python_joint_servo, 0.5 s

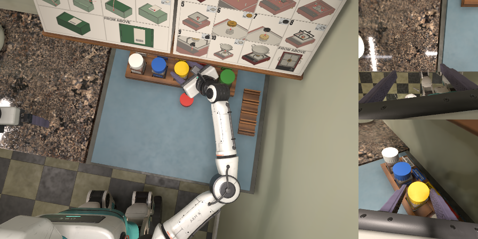R joints 90 54 -85 62 115 -56 -39, 691 -336 128, 55 46 -70, 64 -76 0, 69. L joints 116 34 -80 87 -68 114 -120, 440 175 279, 0 0 -100, 0 -100 0, 128. Torso joints 371. Base. Camera 332 -328 1158, 15 0 -99, 2 -100 1
right.servo_j([1.566, 0.935, -1.481, 1.083, 1.999, -0.981, -0.684])
right.gripper.move(0.069)
left.servo_j([2.028, 0.598, -1.402, 1.524, -1.181, 1.996, -2.096])
left.gripper.move(0.128)
torso.move(0.371)
base.move(0.000, 0.000, 0.000)

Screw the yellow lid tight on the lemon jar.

right.servo_j([1.566, 0.935, -1.479, 1.081, 1.999, -0.982, -0.685])
right.gripper.move(0.031)
